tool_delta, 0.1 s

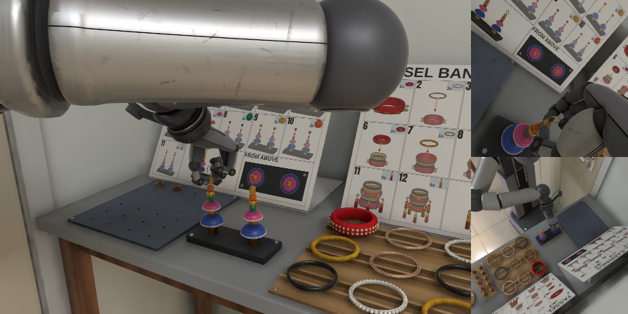R -46 243 649, -7 99 8, 76 0 65, 1, tips 15 28 90, 16 46 91, 6 37 56, -8 35 50. Base. Camera 1143, -1 29 96, 100 3 0

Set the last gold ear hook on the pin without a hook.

R500500500500500500499t500501500i500498500m500500500r500500500 B500500500
